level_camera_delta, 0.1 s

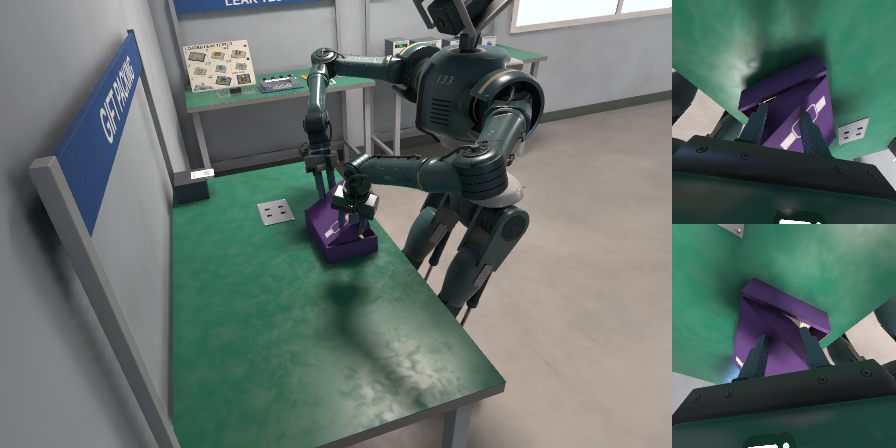R -62 617 1176, 11 94 -32, 56 21 80, 44. L 5 618 981, -11 94 33, -93 -22 29, 44. Base. Camera 718, -3 53 85, 100 6 0

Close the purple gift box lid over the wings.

R500500500500500500500 L493481497500500500499 B500500500
